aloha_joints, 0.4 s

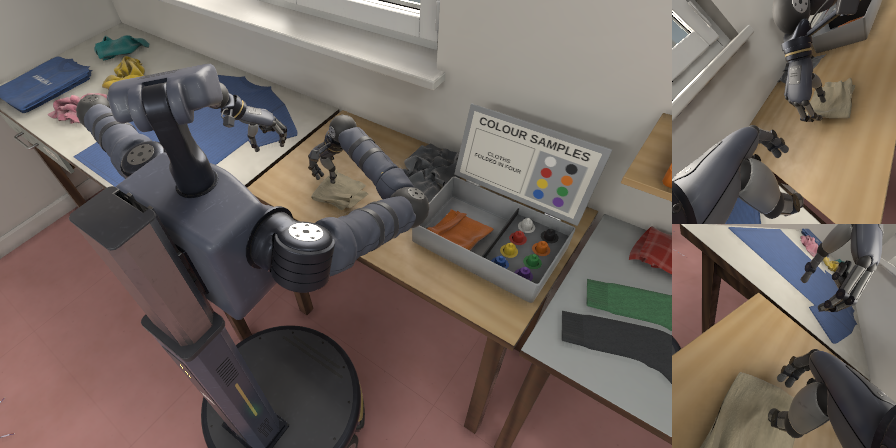R joints 66 9 -75 83 75 -68 -20, 491 104 37, 0 -11 -99, 5 99 -11, 39, tips 15 20 125, 24 74 126, 6 74 126, -10 40 66, -22 40 58. L joints 96 82 -102 125 84 -48 7, 449 279 122, 0 -1 -100, -80 60 0, 60, tips 15 -9 125, 23 -84 125, 6 -84 125, -10 -40 66, -22 -39 60. Torso joints 600. Base. Camera -259 -649 1006, 47 47 -75, 61 -79 -11
[1.680, 1.435, -1.773, 2.177, 1.458, -0.839, 0.130, 0.62, 0.015, -0.009, 0.125, 0.023, -0.084, 0.125, 0.006, -0.084, 0.125, -0.010, -0.040, 0.066, -0.022, -0.039, 0.060, 1.152, 0.163, -1.302, 1.445, 1.311, -1.191, -0.351, 0.40, 0.015, 0.020, 0.125, 0.024, 0.074, 0.126, 0.006, 0.074, 0.126, -0.010, 0.040, 0.066, -0.022, 0.040, 0.058, 0.600, 0.000, 0.000, 0.000]

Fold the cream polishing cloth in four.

[1.679, 1.434, -1.774, 2.178, 1.456, -0.837, 0.132, 0.63, 0.015, -0.010, 0.125, 0.023, -0.084, 0.125, 0.006, -0.084, 0.125, -0.010, -0.040, 0.066, -0.021, -0.039, 0.059, 1.166, 0.202, -1.254, 1.503, 1.350, -1.186, -0.348, 0.53, 0.015, 0.014, 0.125, 0.024, 0.080, 0.126, 0.006, 0.080, 0.126, -0.010, 0.040, 0.066, -0.021, 0.039, 0.059, 0.601, 0.000, 0.000, -0.001]
